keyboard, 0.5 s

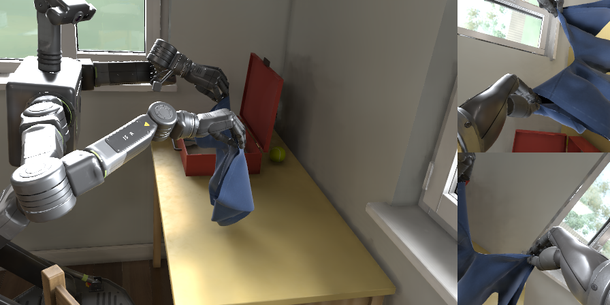R 58 467 1060, 62 74 25, 69 -67 28, 0, tips 14 39 125, 22 49 125, 3 48 126, -12 47 122, -28 48 110. L 11 447 1314, 54 76 37, -78 27 56, 0, tips 15 -42 124, 24 -48 125, 5 -48 126, -13 -47 122, -28 -49 109. Base. Camera 818, 3 43 90, 100 -8 0

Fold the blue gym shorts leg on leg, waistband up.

R> a9 f32 w1 q5 L> d7 r47 w1 k13 q6
